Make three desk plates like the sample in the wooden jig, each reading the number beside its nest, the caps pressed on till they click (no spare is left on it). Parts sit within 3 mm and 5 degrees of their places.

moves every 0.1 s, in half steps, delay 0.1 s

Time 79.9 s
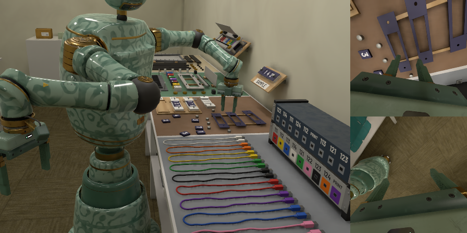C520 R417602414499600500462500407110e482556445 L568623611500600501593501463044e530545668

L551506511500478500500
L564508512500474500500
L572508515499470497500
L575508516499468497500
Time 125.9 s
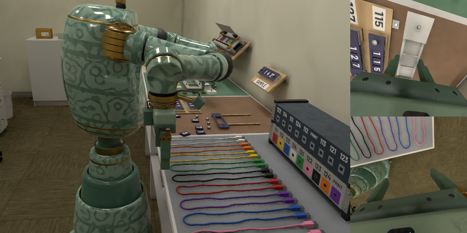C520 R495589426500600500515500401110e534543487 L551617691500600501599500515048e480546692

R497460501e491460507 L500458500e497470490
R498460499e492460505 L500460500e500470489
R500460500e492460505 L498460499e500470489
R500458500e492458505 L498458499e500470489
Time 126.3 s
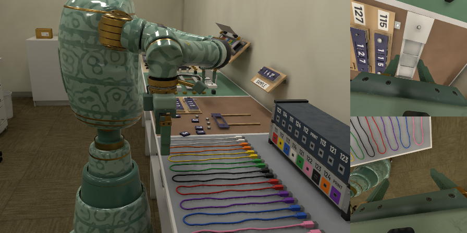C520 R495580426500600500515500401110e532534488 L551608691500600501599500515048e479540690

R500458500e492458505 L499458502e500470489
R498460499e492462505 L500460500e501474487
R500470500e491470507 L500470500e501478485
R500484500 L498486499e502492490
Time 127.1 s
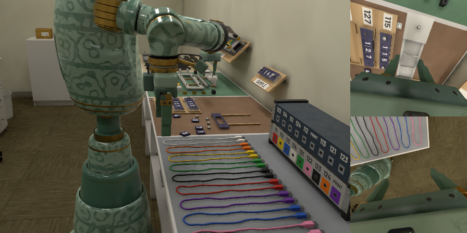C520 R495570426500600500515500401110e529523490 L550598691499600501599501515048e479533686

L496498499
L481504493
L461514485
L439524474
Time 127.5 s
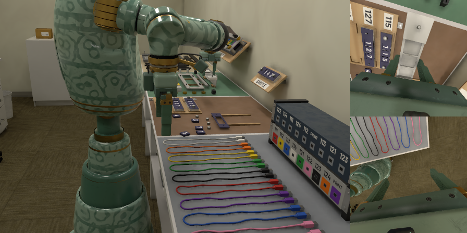C520 R495570426500600500515500401110e529523490 L549599690499600501599501515048e478533686

L424530469499500502500
L415534465
L411536464499500504500
L410536461
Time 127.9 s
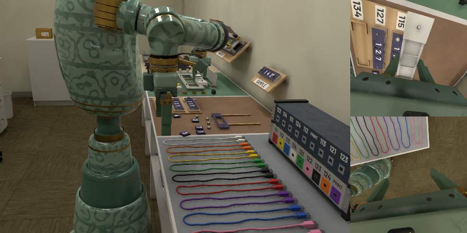C520 R495569426500600500515500401110e529523490 L534605684499600501599501515048e465534693

L410536461501500503500
L410538461501500503500
L410538461
L409538463499500504500
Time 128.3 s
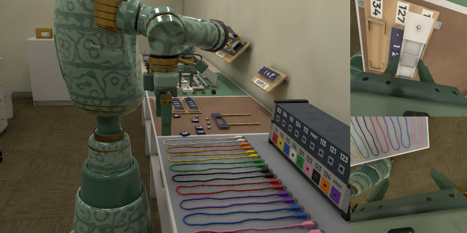C520 R495569426500600500515500401110e529523490 L515613677498600502599502515048e452533698

L411536464
L417534464
L424530469
L439524474499502502500
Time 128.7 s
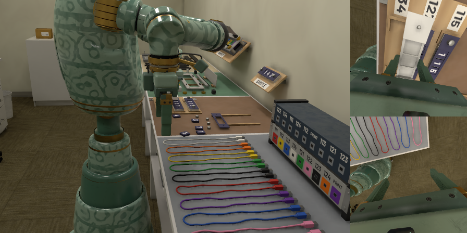C520 R495569426500600500515500401110e529523490 L497621669496600502599503515048e443532700

L458516482
L478508491
L493502497
hold
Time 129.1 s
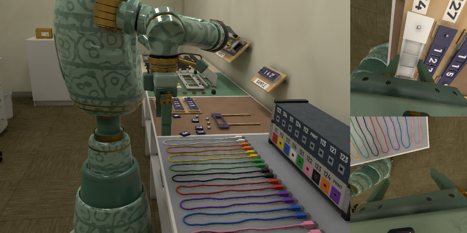C520 R495569426500600500515500401110e529523490 L487625665496600502599504514048e440532700

hold
hold
L497518501502498501500
L497538503
L497540501502500501500
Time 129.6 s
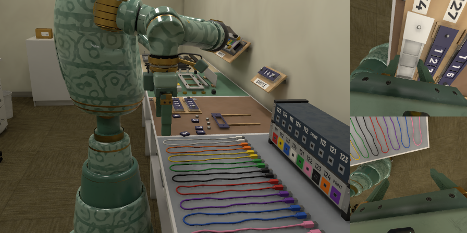C520 R495569426500600500515500401110e529523490 L487627665495600502599504515048e440533700

L498530499
L498520499
L500512500
L503506499
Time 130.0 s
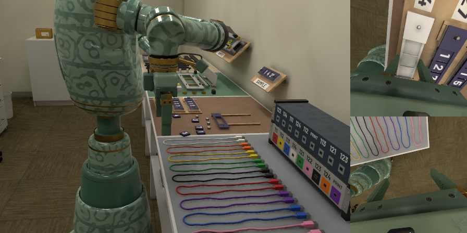C520 R495569426500600500515500401110e529523490 L486634665495600503599505515048e441537698

L503504497
L501504498499500497500
L500504500498500493500
L500504500
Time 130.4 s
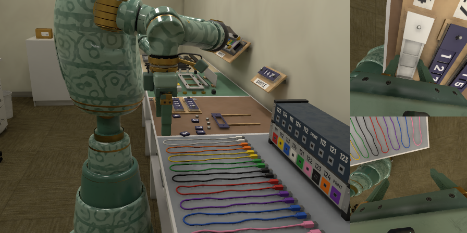C520 R495569426500600500515500401110e529523490 L487636665496600503599504515048e442538698

L498504499500500496500
hold
hold
L499500502
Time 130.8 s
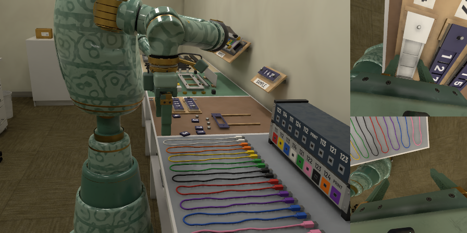C520 R495569426500600500515500401110e529523490 L487636665499600501599500515048e440537698

hold
L499500502502500501510
L500500500502500501507
hold
L500500500500500500500
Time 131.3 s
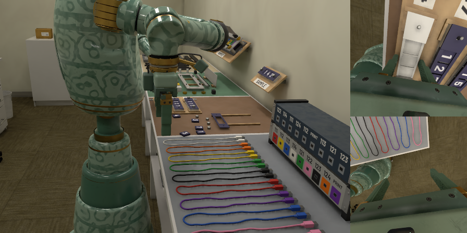C520 R495569426500600500515500401110e529523490 L487636665499600502599501514055e441537698

hold
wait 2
L500476500
L502452494500500500492
L517446468500498500500
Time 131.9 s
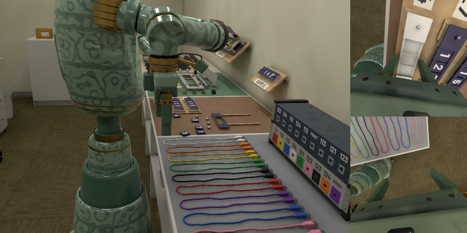C520 R495569426500600500515500401110e529523490 L487633665499600502599500515055e440537698

L533454438e534512494
L548472415500498500500
L554488405500498500500
L555498401
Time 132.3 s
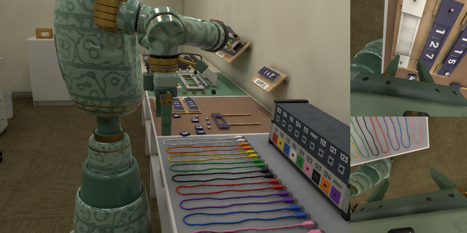C520 R495569426500600500515500401110e529523490 L494625651499600502599500516047e446538697

L555500401500498500500
L554500399500496500500
L555498401
L556498399498498499500
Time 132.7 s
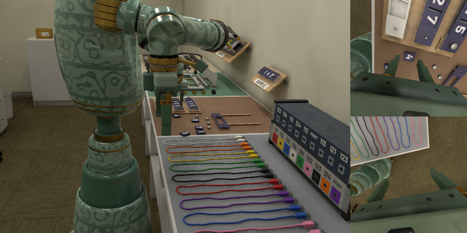C520 R495569426500600500515500401110e529523490 L506625629499600502598500518047e462551686

L555498401498498499500
L555500401
L555500401500496500500
L553500401
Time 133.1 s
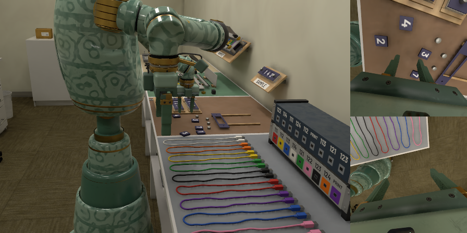C520 R495569426500600500515500401110e529523490 L518625608499600502598501519047e478558670

L555502401499498497500
L550508408499498497500
L545512417
L535516436498498499500
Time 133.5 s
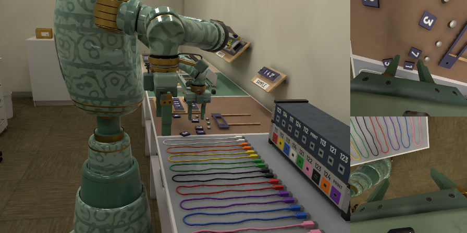C520 R495569426500600500515500401110e529523490 L529627587499600502598500522047e490561649

L525518458
L512512479
hold
hold
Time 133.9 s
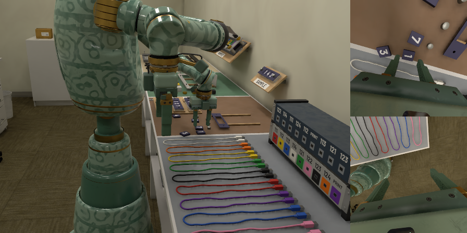C520 R495570426500600500515500401110e529523490 L534630579499600501597501522047e493561637

hold
hold
L500514500501500498500
L498528499
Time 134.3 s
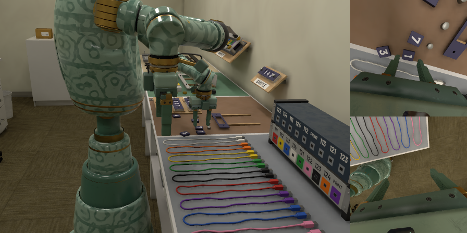C520 R495569426500600500515500401110e529523490 L534630579500600501597500522047e493561637

L498534499
L498530499
L499522502
L499512502
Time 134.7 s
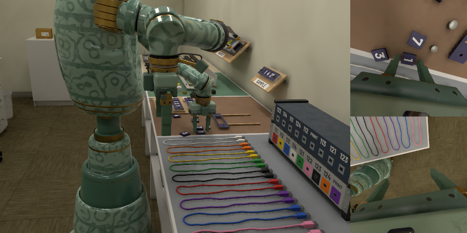C520 R495569426500600500515500401110e529523490 L533637579500600501597500522047e492563635

hold
hold
L500500500500500500480
hold
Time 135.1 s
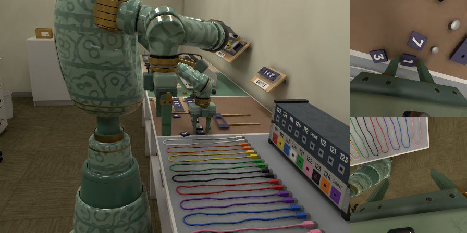C520 R495569426500600500515500401110e529523490 L533638579500600501598500522046e491564634

hold
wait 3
L496476505
L491452512
L481440533
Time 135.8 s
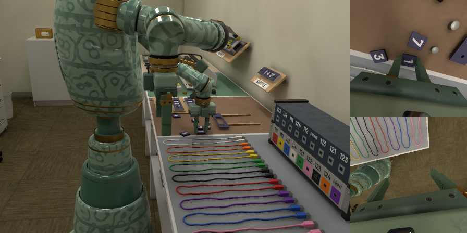C520 R495570426500600500515500401110e529523490 L533636579500600501597499522035e492564636

L470442555499502502500
L459460579
L451482593499502504500
L449496600499502504500
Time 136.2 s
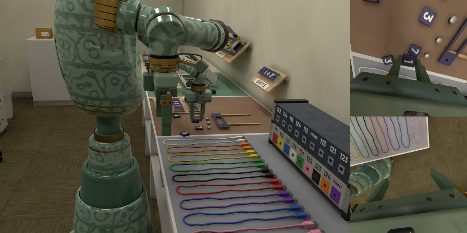C520 R495570426500600500515500401110e529523490 L528625590501600501598499521035e489560651

L447498599499502502500
L447500599499502502500
L446502601499502502500
L448500602499502502500
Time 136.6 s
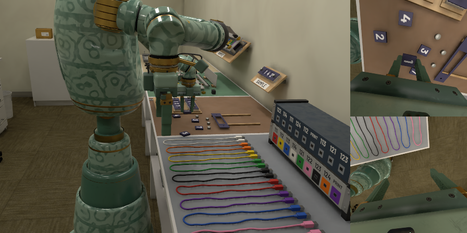C520 R495569426500600500515500401110e529523490 L517624611499600499598501520035e478557671

L449500600499504502500
L447500598
L449500598497502501500
L449500600497502501500
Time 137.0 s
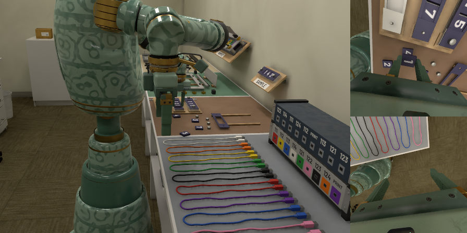C520 R495569426500600500515500401110e529523490 L506624633498600499598502518035e462550687

L447502599499502502500
L449504598499502502500
L450506596499502502500
L453514589499502502500
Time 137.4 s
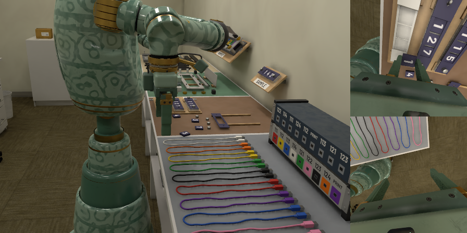C520 R495569426500600500515500401110e529523490 L495625654497600497599503516035e446538697

L458522580499502502500
L468526561
L477524543
L488514521500500500500
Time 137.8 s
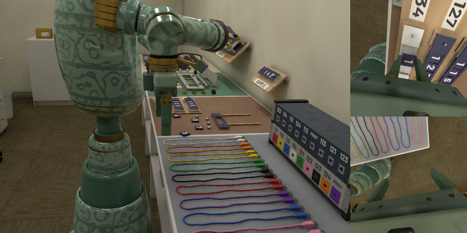C520 R495569426500600500515500401110e529523490 L487629671496600496599504515035e438530701

hold
hold
hold
hold
L500506500
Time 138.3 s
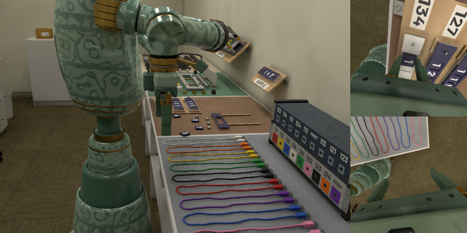C520 R495569426500600500515500401110e529523490 L485631674496600496599505515035e437530701

L500512500
L501514498
L500510500
L499506502
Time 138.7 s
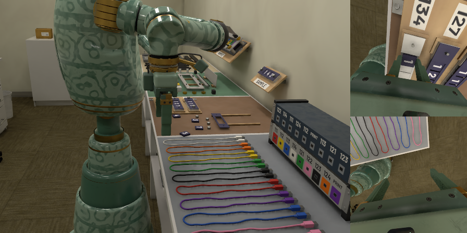C520 R495569426500600500515500401110e529523490 L485633674496600496599505515035e438531700

L501504503
L499504502506500496500
L500504500509500493500
L499502497507500494500
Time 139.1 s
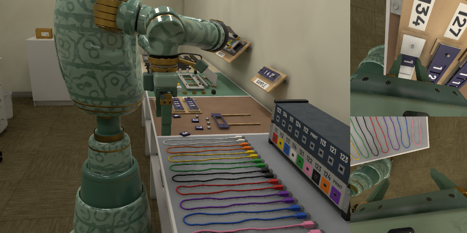C520 R495569426500600500515500401110e529523490 L485634674497600498599503515035e438532700

hold
hold
hold
L500500500500500500510
L500500500500500500508
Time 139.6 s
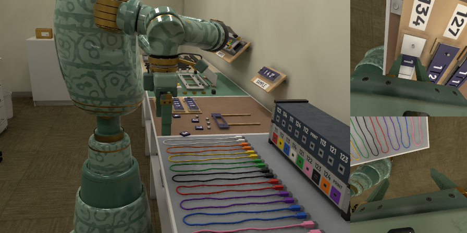C520 R495569426500600500515500401110e529523490 L485634674500600501599500515035e437532700

hold
hold
hold
hold
L502478494
